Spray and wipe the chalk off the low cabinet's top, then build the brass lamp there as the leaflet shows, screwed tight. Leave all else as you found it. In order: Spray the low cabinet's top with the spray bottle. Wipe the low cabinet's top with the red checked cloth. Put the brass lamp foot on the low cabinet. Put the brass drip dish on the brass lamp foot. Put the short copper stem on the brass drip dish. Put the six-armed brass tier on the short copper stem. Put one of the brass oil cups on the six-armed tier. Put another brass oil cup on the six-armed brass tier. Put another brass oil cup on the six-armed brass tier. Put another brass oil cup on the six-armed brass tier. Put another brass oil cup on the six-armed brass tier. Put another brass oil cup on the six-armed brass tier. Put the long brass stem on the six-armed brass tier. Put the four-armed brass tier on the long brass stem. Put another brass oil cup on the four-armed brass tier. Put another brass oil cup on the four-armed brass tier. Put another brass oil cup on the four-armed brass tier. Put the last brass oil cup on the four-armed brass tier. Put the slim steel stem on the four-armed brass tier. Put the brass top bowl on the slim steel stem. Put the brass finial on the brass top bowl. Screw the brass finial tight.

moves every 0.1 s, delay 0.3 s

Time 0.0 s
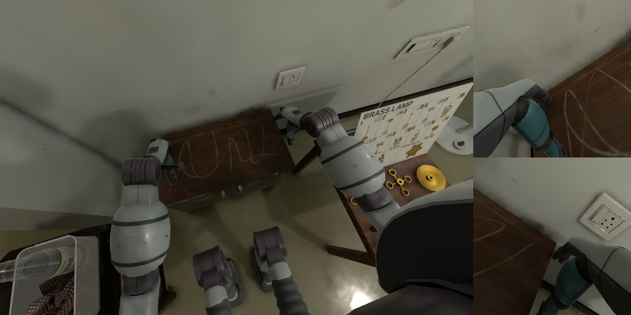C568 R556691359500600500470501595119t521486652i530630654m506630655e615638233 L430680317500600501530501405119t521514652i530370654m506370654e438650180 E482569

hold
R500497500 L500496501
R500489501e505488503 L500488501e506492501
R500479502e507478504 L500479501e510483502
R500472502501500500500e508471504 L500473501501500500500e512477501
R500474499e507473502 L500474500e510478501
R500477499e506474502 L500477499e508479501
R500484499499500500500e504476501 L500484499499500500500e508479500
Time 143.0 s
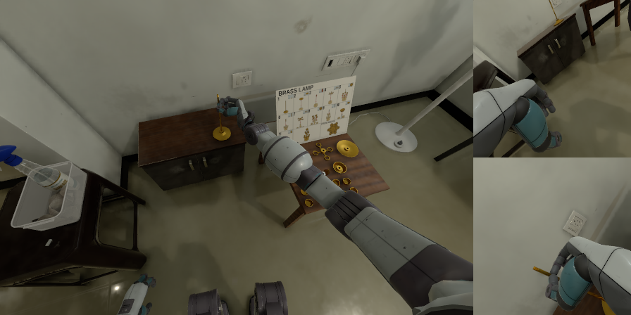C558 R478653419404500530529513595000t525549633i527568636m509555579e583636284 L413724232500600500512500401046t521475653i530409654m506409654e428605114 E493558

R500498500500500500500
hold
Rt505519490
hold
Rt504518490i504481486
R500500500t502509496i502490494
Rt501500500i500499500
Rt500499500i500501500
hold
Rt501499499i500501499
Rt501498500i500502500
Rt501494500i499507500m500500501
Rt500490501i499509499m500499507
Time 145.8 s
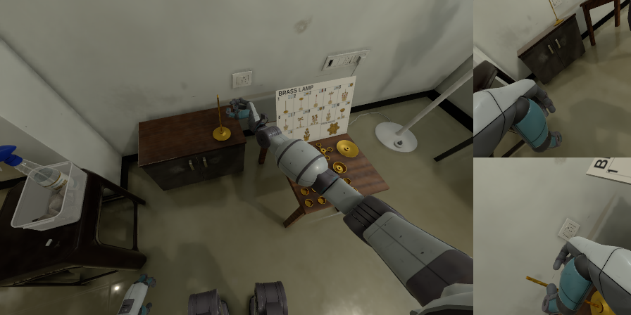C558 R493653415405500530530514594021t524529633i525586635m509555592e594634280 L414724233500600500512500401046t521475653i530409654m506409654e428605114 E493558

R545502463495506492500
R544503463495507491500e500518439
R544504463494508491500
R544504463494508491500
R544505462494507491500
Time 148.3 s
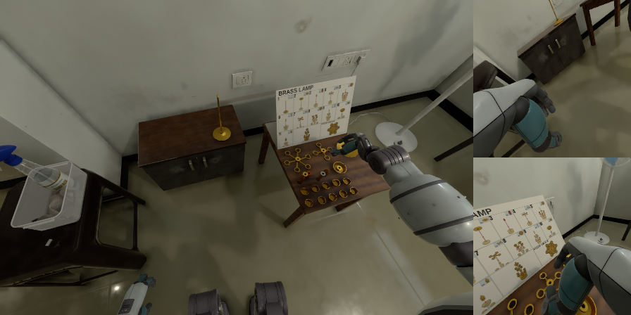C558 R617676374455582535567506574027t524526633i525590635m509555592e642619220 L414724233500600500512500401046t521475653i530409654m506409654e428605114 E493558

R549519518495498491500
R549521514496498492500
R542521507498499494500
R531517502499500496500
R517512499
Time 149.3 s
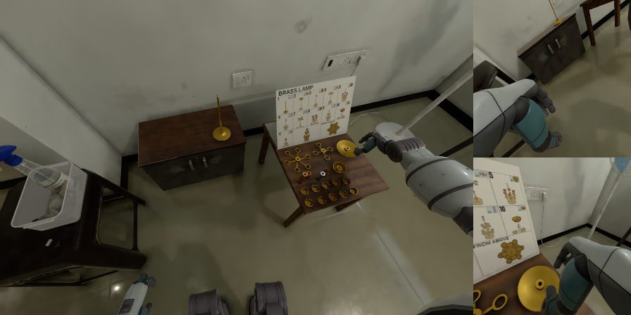C558 R654692384471593524564500577027t524526633i525590635m509555592e649608240 L413724233500600500512500401046t521475653i530409654m506409654e428605114 E493558

R495507504
R490514507
R486521510
R487522510
R490521506
R496516503e493506506
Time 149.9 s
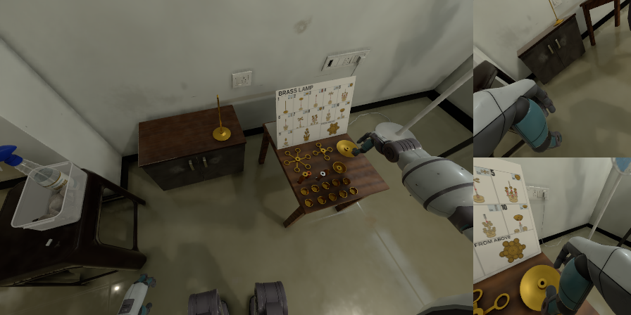C558 R652695385471593524564500577027t524526633i525590635m509555592e647610242 L413724233500600500512500401046t521475653i530409654m506409654e428605114 E493558

R500509500
hold
hold
Rt500502500i500498500
Rt500505500i501495500
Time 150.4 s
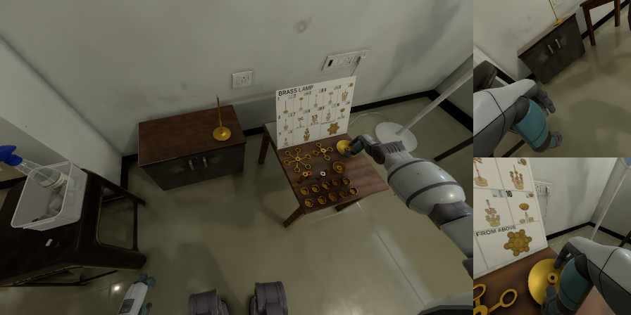C558 R648703388471593524564500577027t524525633i525590635m509555592e642615246 L413724233500600500512500401046t521475653i530409654m506409654e428605114 E493558

Rt500509500i501491500
Rt499511500i501490500
Rt499509500i501489500
Rt499507500i500495500
Rt500506500i501495500
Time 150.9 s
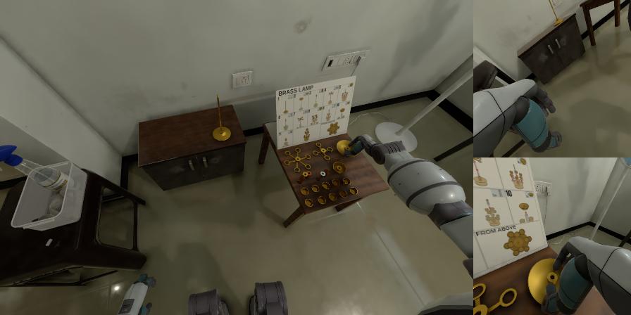C558 R648703388471593524564500577018t525531633i526584635m509555592e642615246 L414724233500600500512500401046t521475653i530409654m506409654e428605114 E493558

Rt499506500i500500499
Rt499498500i500499500
R500502500t500497498i501496498m500500499
Rm500500497
Rt500501499i501494499m500500496
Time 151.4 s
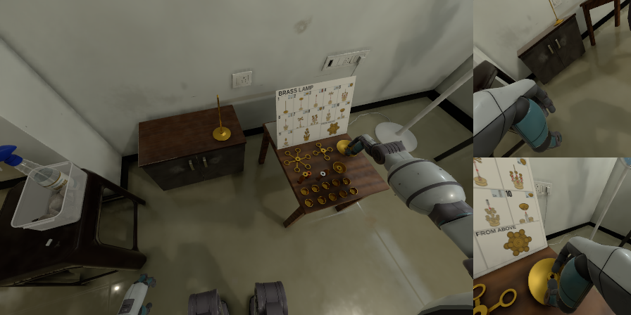C558 R648703388471593524564500577006t525540634i526577636m509555592e642615246 L414724233500600500512500401046t521475653i530409654m506409654e428605114 E493558

Ri500496500
Rm500500498
hold
Rm500500499
hold
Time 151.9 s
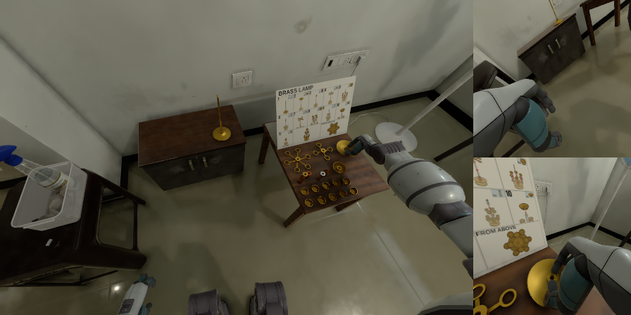C558 R649703388471593524564500577007t524536633i527574635m509555588e642615246 L414724233500600500512500401046t521475653i530409654m506409654e428605114 E493558

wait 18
R500500500
hold
hold
Rt501505499i500496499
Rt501503499i501497499
Rt500501500i500499500
R500501500t500499500i500501500
hold
Rt500498500i500502500
Rt500498500i500502500
Rt500495500i499505500
Rt500492500i499510499m500500502
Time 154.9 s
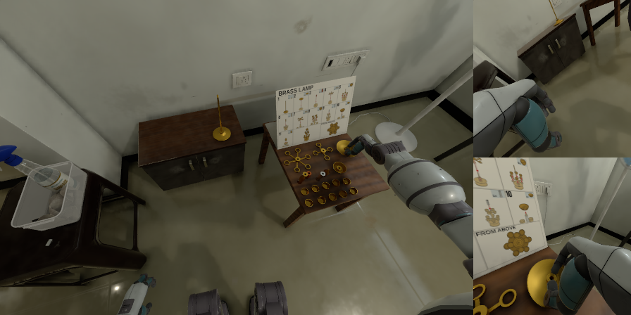C558 R649703388471593524564500577008t524536633i527574636m509555588e642615246 L413724233500600500512500401046t521475653i530409654m506409654e428605114 E493558

Rt500489499i499512499m500500504
Rt499487501i498511499m500500504
Rt499490501i499507500m500500503
Rt499493502
R500497500m500500501
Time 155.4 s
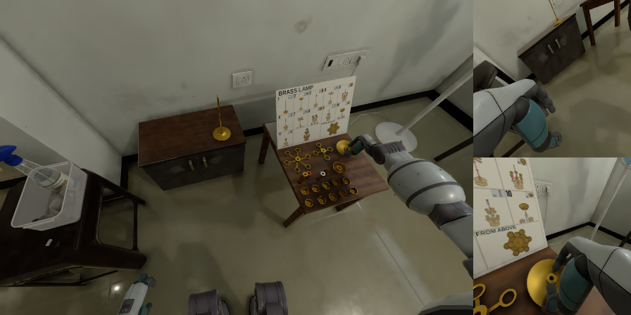C558 R648703388471593524564500577021t524528633i526584635m509554589e642615246 L413724233500600500512500401046t521475653i530409654m506409654e428605114 E493558

R500488500t500499500
R502477498t500503500
R508466493t500506499
R512468489t500507499
R513483490t500505499
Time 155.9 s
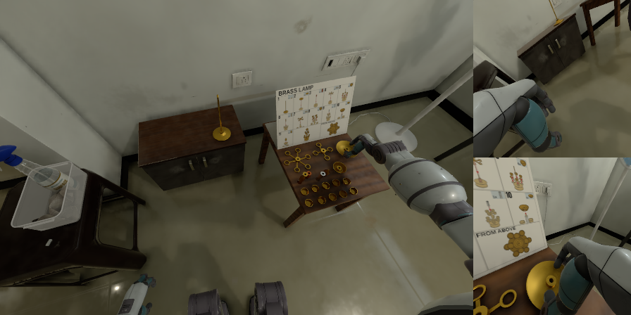C558 R648701388471593524564500577035t524517635i525591635m509554592e642614245 L413724232500600500512500401046t521475653i530409654m506409654e428605114 E493558

R509500492
R505506496
hold
hold
hold
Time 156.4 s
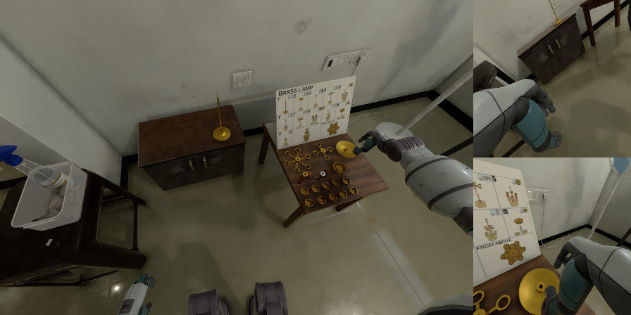C558 R653691384472593524564500577027t524525633i525591635m509554593e649608240 L413724233500600500512500401046t521475653i530409654m506409654e428605114 E493558

hold
R495507503
R489514506
R484522508
R486523508
R491522505
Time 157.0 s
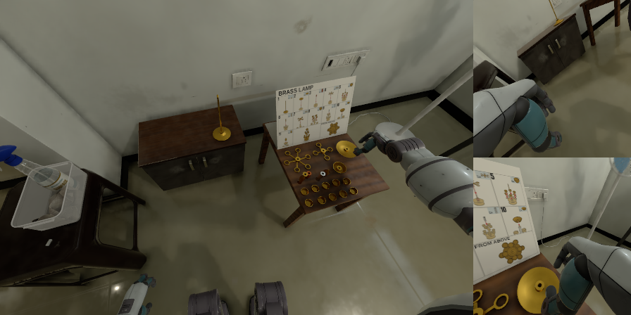C558 R653692384471593524564500577027t524525633i525591635m509554593e649608240 L413724233500600500512500401046t521475653i530409654m506409654e428605114 E493558

R496517502
R499510500
hold
hold
Rt500502500i500498500
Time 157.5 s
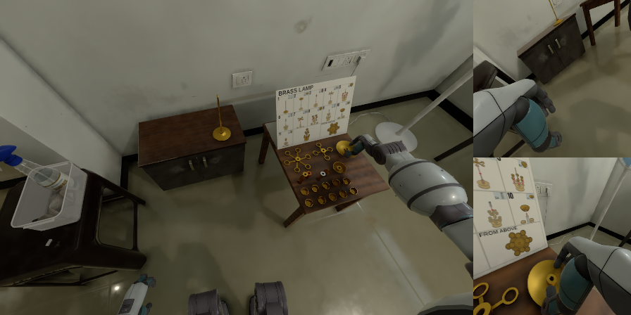C558 R648702387471593524564500577027t524525633i525591635m509554593e642616244 L413724233500600500512500401046t521475653i530409654m506409654e428605114 E493558

Rt500505500i501495500
Rt500509500i501492500
Rt500511500i501490500
Rt499509500i501489500
Rt499507500i501489500
Rt499505499i500495500
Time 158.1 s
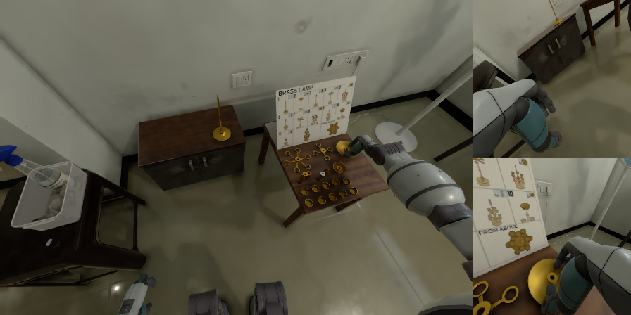C558 R647703387471593524564500577021t525529633i525586635m509554593e641616245 L414724233500600500512500401046t521475653i530409654m506409654e428605114 E493558

Rt500506500i500501500
Rt500496499i500498499
Rt500497499i501495498m500500498
Rt500498499i501493498m500500497
R500501500m500500496
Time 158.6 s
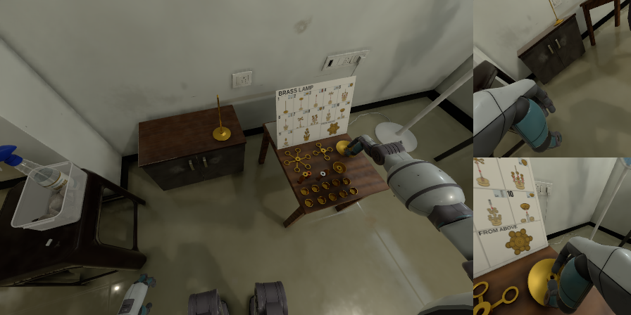C558 R648703387471593524564500577006t524539634i526576636m509554593e641616245 L414724233500600500512500401046t521475653i530409654m506409654e428605114 E493558

Rt500502499m500500497
hold
Rt500502499m500500499
Ri501496499m500500498
hold
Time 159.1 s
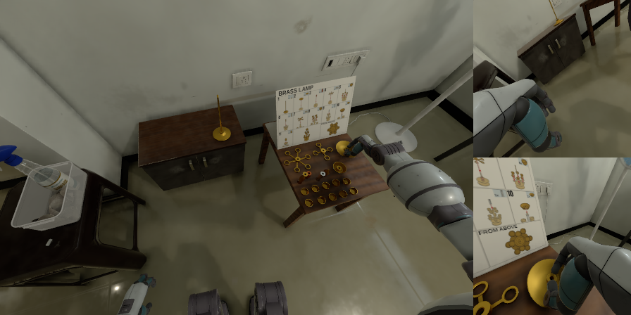C558 R648703387471593524564500577008t525536633i527573635m509555589e641616245 L414724233500600500512500401046t521475653i530409654m506409654e428605114 E493558

Rt500504498i501494498m500500498
Rt500506498i501492498m500500498
hold
Rt500507497i501491496m500500498
hold
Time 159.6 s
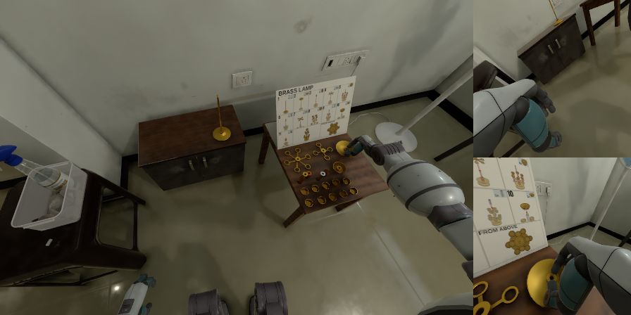C558 R648703387471593524564500577007t524536633i527573635m509555586e641616245 L414724233500600500512500401046t521475653i530409654m506409654e428605114 E493558

Rt501508496i502491495m500500497
hold
Rt501510496i502490495m500501497
R500500500
R500492500i502489494m500501498
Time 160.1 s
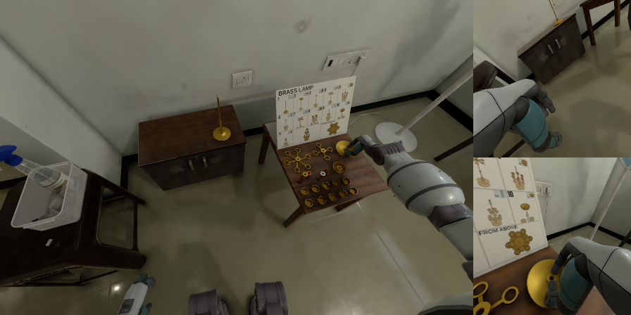C558 R648703387471593524564500577007t524536634i527573636m509555583e641616245 L414724233500600500512500401046t521475653i530409654m506409654e428605114 E493558

R498482499e511489495
R487471494500498500500i502490495m500500498e514486489
R472468488500495500500t502511495i502489494e514487483
R459470483500494500500t502509496i501491495e511491479
R454474481500493501500t502511495i501490494
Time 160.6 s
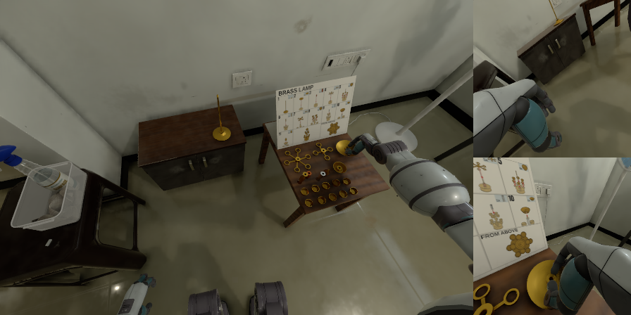C558 R647698386472593524564500577008t524536634i527572636m509556580e643614243 L413724232500600500512500401046t521475653i530409654m506409654e428605114 E493558

R451476480500493501500i501489494
R451477479500492501500
R450476479500492500500
R450476479499492500500
R450477480499493501500e505494492
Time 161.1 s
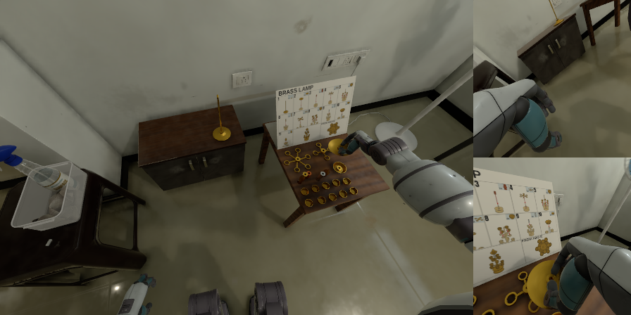C558 R626685378469593521556499583008t524536634i527572636m509556578e648610234 L413724233500600500512500401046t521475653i530409654m506409654e428605114 E493558

R450477481500493501500e504495495
R450477483500492501500
R449476485500492501500
R448476489499492501500
R447476492499492500500
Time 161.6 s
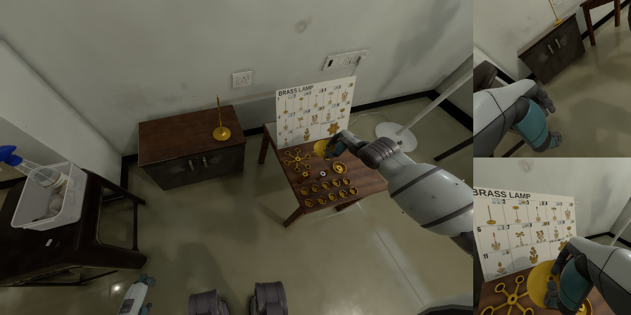C558 R602674368467593518546499589008t524536634i527572636m509556578e650609228 L413724233500600500512500401046t521475653i530409654m506409654e428605114 E493558

R447476498500491500500
R447476502500491501500e491508525
R448477508500491501500e487510532
R449477513500491500500e483512536
R449479519500491500500e477515540
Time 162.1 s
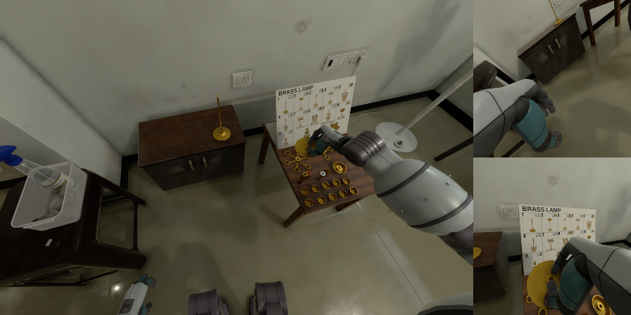C558 R575662364465593513533499595008t524536634i527572636m509556578e647612232 L413724233500600500512500401046t521475653i530409654m506409654e428605114 E493558

R451479523500492501500e474514543
R453481528500492501500
R455482532500492501500
R458484536500492500500
R460484539500493500500
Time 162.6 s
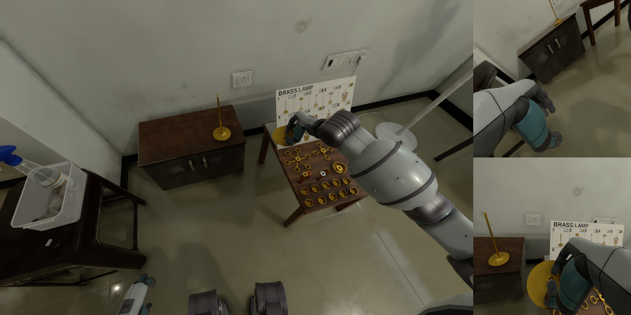C558 R550652372463593507519500598008t524536634i527572636m509556578e638618250 L413724233500600500512500401046t521475653i530409654m506409654e428605114 E493558

R462485541500493500500
R462485542500493500500
R462485542501493500500
R462485542501494501500
R462486541501494501500e464490542
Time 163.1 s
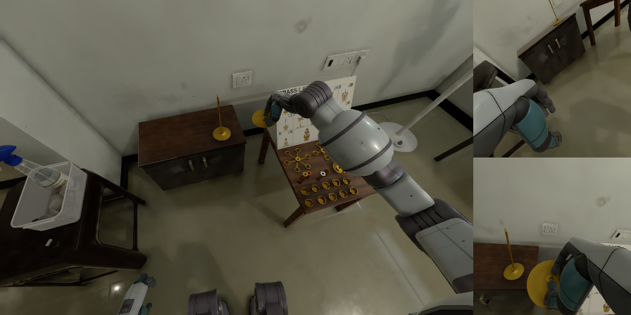C558 R530644391463593502505501600008t524536634i527572636m509556578e621622274 L413724233499600500512500401046t521475653i530409654m506409654e428605114 E493558

R462487541500494500500
R461488539501494500500
R461491536501495500500
R467494527
R476496518
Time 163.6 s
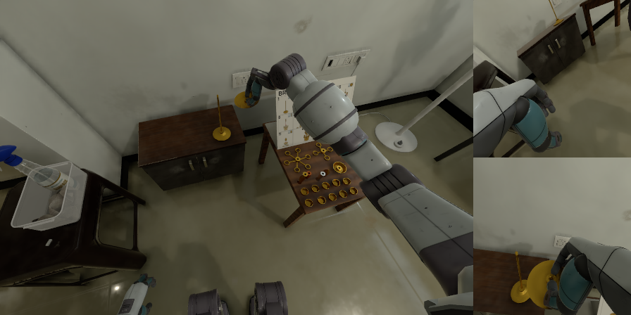C558 R510637412463593497494501600008t524536634i527572636m509556578e602618297 L413724233499600500512500401046t521475653i530409654m506409654e428605114 E493558

R488499508
hold
hold
hold
R500500500
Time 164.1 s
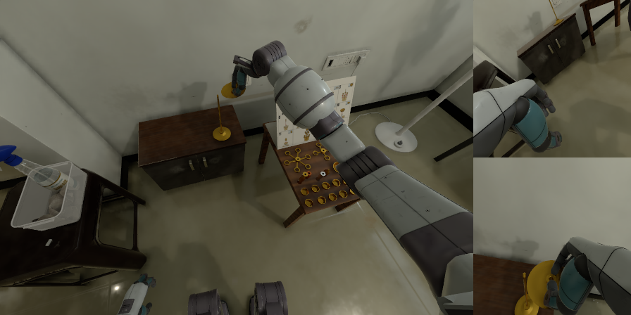C558 R498635422463593496490500600008t524536634i527572636m509556578e588614308 L414724233500600500512500401046t521475653i530409654m506409654e428605114 E493558

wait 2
R492499499500500502500
R482499498499500505500
R469500497499500508500
R463500497499500509500
R466503497499500509500
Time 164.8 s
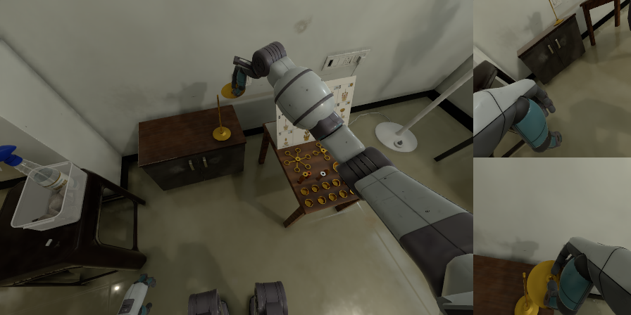C558 R497635422462592497491500600008t524536634i527572636m509556578e587615308 L413724233500600500512500401046t521475653i530409654m506409654e428605114 E493558

R474505498499500507500e486506499
R486509499e494504498
R495509499
R500510500
R501509500
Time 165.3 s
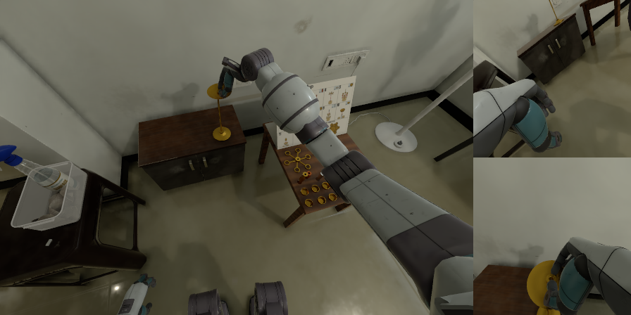C558 R481636420450586495490501600008t524536634i527572636m509556578e578618307 L414724233500600500512500401046t521475653i530409654m506409654e428605114 E493558

R500508500
hold
hold
hold
hold
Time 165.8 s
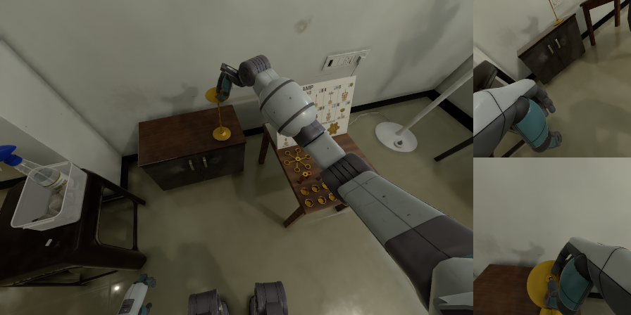C558 R480641420449586495490500600008t524536634i527572636m509556578e577620306 L413724232500600500512500401046t521475653i530409654m506409654e428605114 E493558

R500511500
R500524500
R500542500
R499550501
R499558500
R500557501
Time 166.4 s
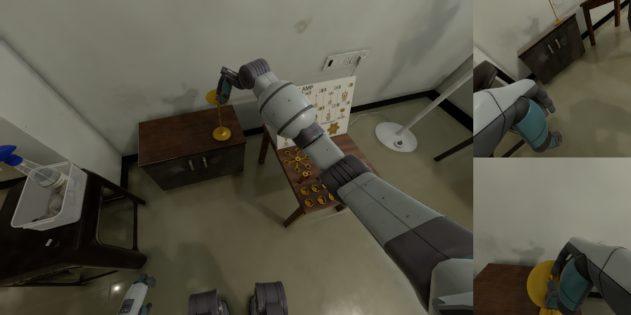C558 R480645420449586495490500600008t524536634i527572636m509556578e577621305 L413724233500600500512500401046t521475653i530409654m506409654e428605114 E493558

R500558500e491509491
R499557500e490507494
R499557500
R500555501
R500546501
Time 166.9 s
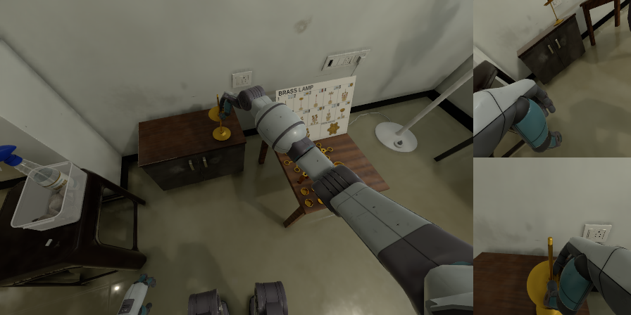C558 R480672420449586494490501600008t524536634i527572636m509556578e572627300 L413724233500600500512500401046t521475653i530409654m506409654e428605114 E493558

R500534500
R500523500
R499516500
R500508500
hold
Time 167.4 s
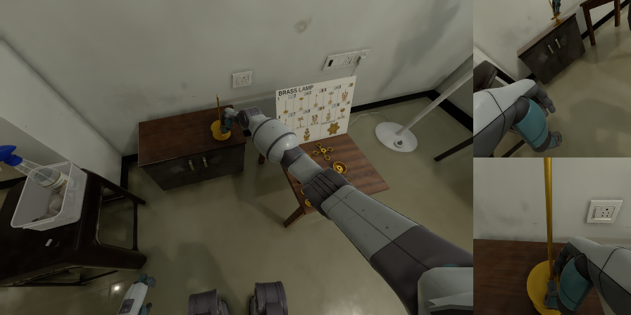C558 R480696420449586495490500600008t525536634i527572636m509556578e566629299 L413724233500600500512500401046t521475653i530409654m506409654e428605114 E493558

hold
R500500500500500500500
hold
hold
hold
R500501500t502510496i502491496
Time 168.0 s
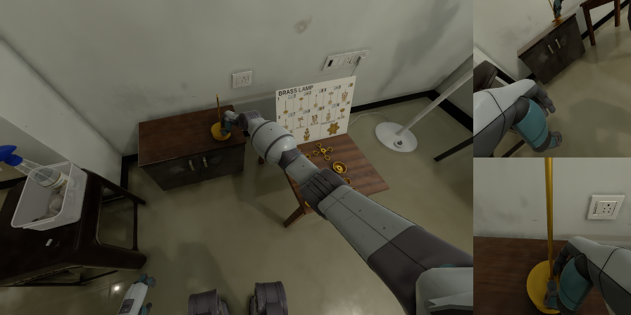C558 R479700421449586495490500600008t525536634i527572636m509556578e564629299 L413724233500600500512500401046t521475653i530409654m506409654e428605114 E493558

Rt501504498i501496498
Rt500499500i500501500
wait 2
Rt500498500i500502500
Rt500497500i500503500
Rt500493501i499507500m500499503
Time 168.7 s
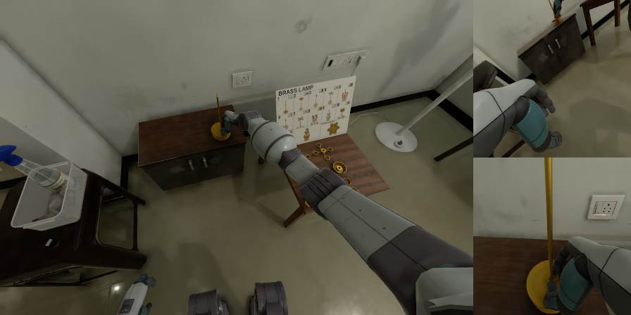C558 R479700421449586495490500600009t525535634i527573636m509556578e564629299 L413724233500600500512500401046t521475653i530409654m506409654e428605114 E493558

Rt499490500i498511499m500500507
Rt499488499i498513499m500500507
Rt499488500i499510499m500500508
Rt499492500i499507500m500500507
Rt499496500m500499506
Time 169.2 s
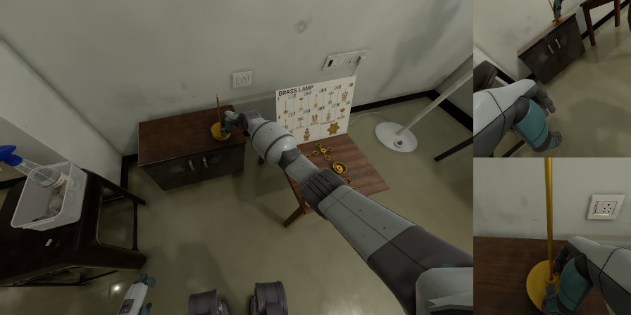C558 R479700421449586495490500600021t525527634i526582635m509555583e564629299 L413724233500600500512500401046t521475653i530409654m506409654e428605114 E493558

R501496500t499502499m500500504
R503490500t500506500i500499500
R509483500t501510499i501495499m500500499
R516478501t501512498i501491497m500499496
R526478503t500501500i500501500m500500501
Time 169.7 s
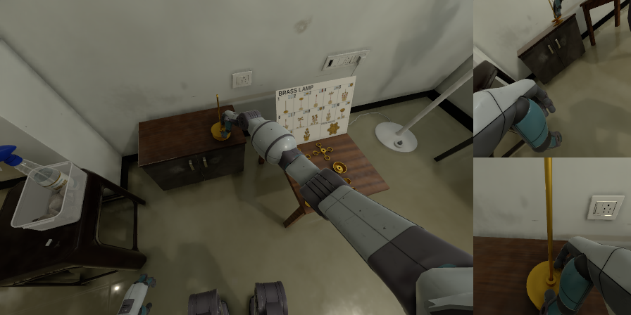C558 R480699420449586495490500600033t524519633i525591635m509554592e564629299 L414724233500600500512500401046t521475653i530409654m506409654e428605114 E493558

R534481504t499500501
R532486503
R524490503
R512495501
hold
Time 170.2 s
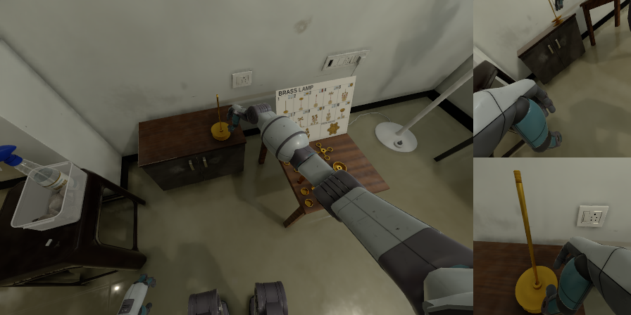C558 R491689421449586495491500600025t524527633i525589635m509554593e574629298 L413724233500600500512500401046t521475653i530409654m506409654e428605114 E493558

hold
R500500501
hold
Ri500501502
Rt501495507i498507510
Rt501482517i497521518
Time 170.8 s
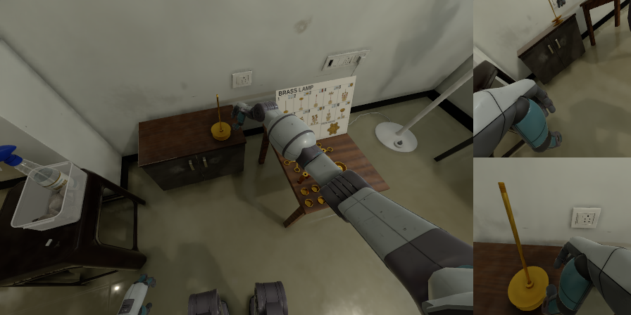C558 R496687422449586495490500600025t524527633i525590635m509555593e578628297 L413724233500600500512500401046t521475653i530409654m506409654e428605114 E493558

Rt502469519i497533516
Rt500467511i499529507
Rt498478502i500514500
Rt496490499i500505498
hold
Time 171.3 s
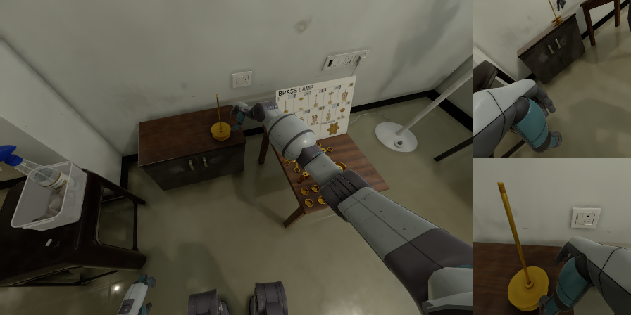C558 R496687422449586495490500600063t525504653i521620655m509555593e578628297 L413724233500600500512500401046t521475653i530409654m506409654e428605114 E493558

Rt498497500i500507498
hold
hold
hold
R509498492500501500500t500505502i500496501
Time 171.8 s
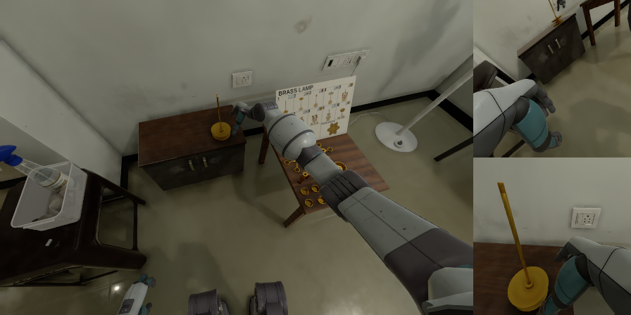C558 R496687422449586495490500600083t521487652i521626654m509555593e578628297 L413724233500600500512500401046t521475653i530409654m506409654e428605114 E493558

R519495482t501509502i500493502
R530492472500503499500t500512501i500490501
R535489467501504499500t500512500i500490500e543508467
R540490462501504499500t500508500i500490500
R543489461500504499500i500490500
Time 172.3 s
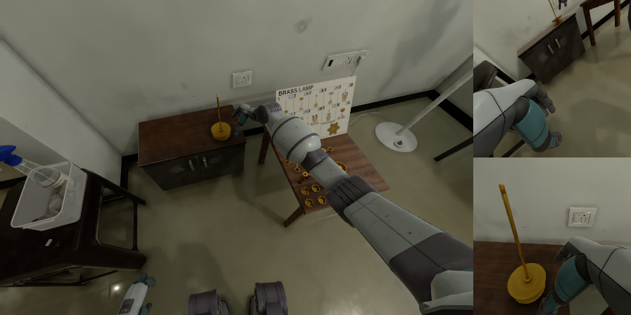C558 R500686418449586496492500600077t521492653i522624654m509555593e582629294 L414724233500600500512500401046t521475653i530409654m506409654e428605114 E493558

R543489460500504499500t500501498i500490500
R543489460500503499500t500505499i500489500
R543490460500503499500t500508500i500489500
R544490461500504499500t500510500i500489500
R545491461500504498500t500511500i500489500
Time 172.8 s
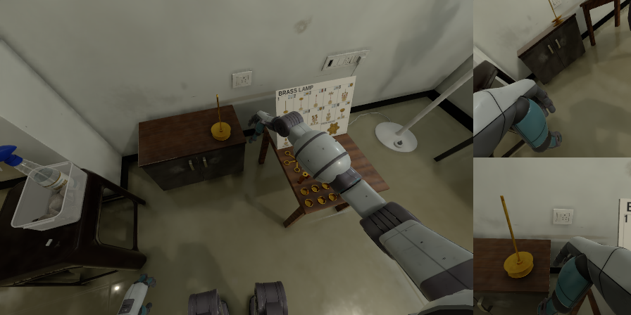C558 R521681399451587501500498600058t522503653i522607654m509555593e604633275 L413724233500600500512500401046t521475653i530409654m506409654e428605114 E493558

R545491462499504498500t500511500i501489500
R546491463499504498500t500511500i500495500e541481462
R546492463499504498500t500510500i501495500e540478462
R547493464499504498500t500510500i500497500e539475461
R547494465499504498500t500500499i500496500m500500499e536474462
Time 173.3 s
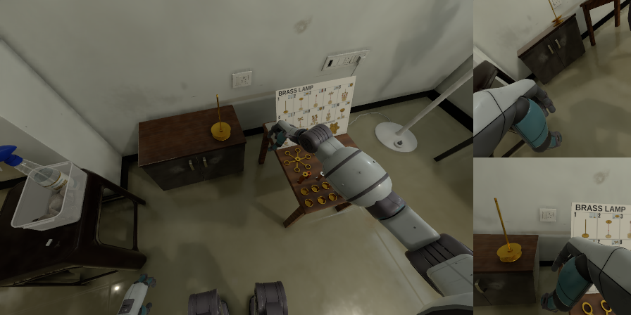C558 R543676380454589505507498600034t521518653i522590655m509555593e624629254 L413724233500600500512500401046t521475653i530409654m506409654e428605114 E493558

R548496467499505497500t500505499i501490499m500500497e534471464
R549498468498505497500t500501500i500499500m499500500e532469465
R550499470498505497500t500503500i500502500
R550503471498504497500t500500501i500502500
R547512472498504497500t500502500i500502500
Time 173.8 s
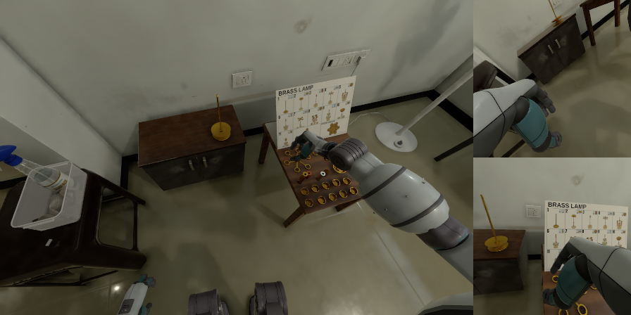C558 R566672362458591508515498599021t522527653i523582654m509555591e642617234 L413724233500600500512500401046t521475653i530409654m506409654e428605114 E493558

R542521474498503497500
R531525479
R520521487
R509513494
hold
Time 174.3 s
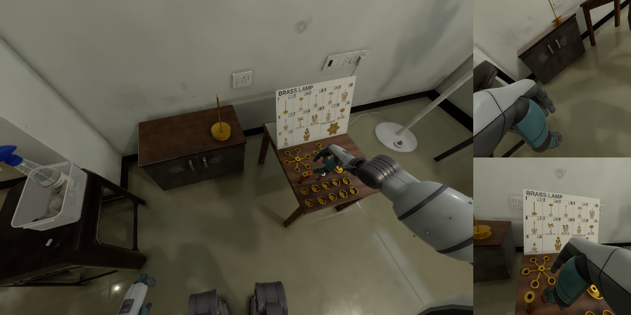C558 R589678348463593508521500598020t522529653i523585654m508555593e654603218 L413724233500600500512500401046t521475653i530409654m506409654e428605114 E493558

hold
hold
R495508502
R490517503
R486525504
R486527504
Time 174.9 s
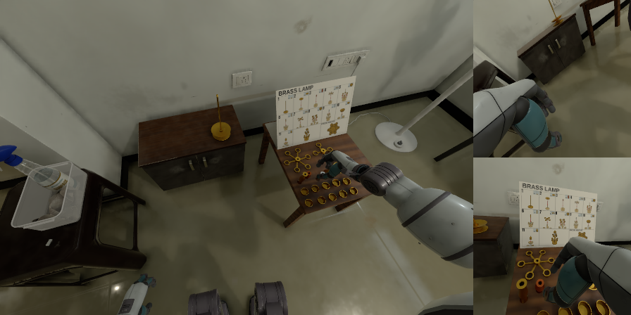C558 R593682346463593508521500598020t522530653i523585654m508555593e655602215 L413724233500600500512500401046t521475653i530409654m506409654e428605114 E493558

R490525503
R496519502
R500510500
hold
R500500500
